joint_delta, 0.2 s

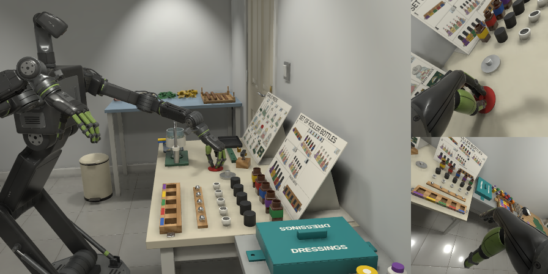R joints 120 99 -92 122 -94 82 -157, 364 -426 312, -1 0 -100, 100 0 -1, 96, tips 15 -12 123, 21 106 124, 4 106 125, -13 107 122, -28 104 102. L joints 64 23 -72 54 54 -46 21, 669 154 20, -1 0 -100, -97 26 1, 8, tips 15 -34 125, 24 -55 126, 6 -59 126, -10 -40 66, -22 -39 60. Torso joints 437. Base. Camera 924 -1377 597, -18 94 -28, 98 18 -3

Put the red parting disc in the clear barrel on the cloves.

Rt500500500 L500500500500500500500492t500492498i499501499m500504499r500500500l500500500 B500500500
